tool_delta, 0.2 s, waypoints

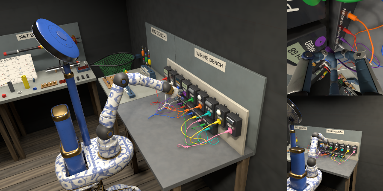R 163 945 1645, 37 66 65, -88 48 1, 1, tips 0 -9 130, 8 1 134, -9 1 134. Base. Camera 1930, -5 49 87, 99 10 0

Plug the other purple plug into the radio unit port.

R500493506500500500499t500505496i483494487m517494487 B500500500
